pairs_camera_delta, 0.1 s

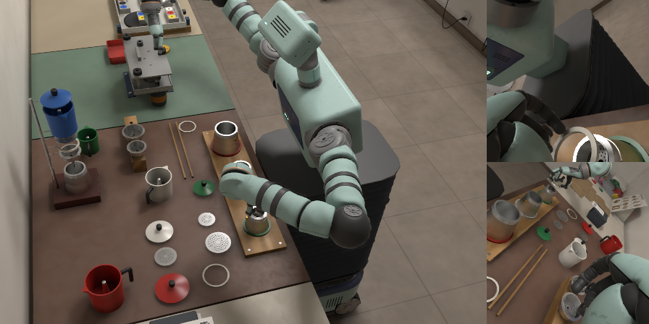R -270 -360 1651, -4 71 70, 20 70 -69, 36, tips 13 6 95, 13 73 95, 5 37 62. L 41 121 1407, -4 71 70, -56 57 -60, 28, tips 13 -12 91, 14 -66 92, 5 -38 52. Base. Camera 1177, 4 -71 -70

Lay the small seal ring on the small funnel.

R: position x=+0 y=+0 z=+0 grip=+1 thumb thumb_x=+0 thumb_y=-1 thumb_z=+0 index index_x=+0 index_y=+0 index_z=+0 middle middle_x=+0 middle_y=+0 middle_z=+0 | L: position x=+0 y=+1 z=+1 rotation rx=-0.5 ry=-0.1 rz=+0.1 grip=-15 thumb thumb_x=+0 thumb_y=-7 thumb_z=-1 index index_x=+1 index_y=+7 index_z=-2 middle middle_x=+0 middle_y=+0 middle_z=+0 | base forward=+0 left=+0 turn_left=+0.0
